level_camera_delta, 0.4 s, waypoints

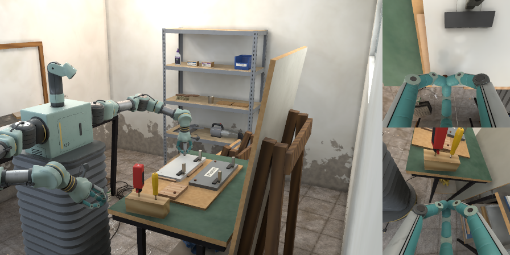R -342 678 1247, 53 67 52, 64 9 -77, 0, tips 0 -5 145, 5 7 148, -8 5 149. L -32 815 2106, 1 100 0, 8 0 -100, 0, tips 0 8 132, 5 -3 131, -6 -3 132. Base. Camera 859, 0 29 96, 100 -1 0

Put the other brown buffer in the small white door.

R498500499500500500500t500500500i495496497m506499497 L489449362503500454526t500514501i513493501m488492501 B500500500
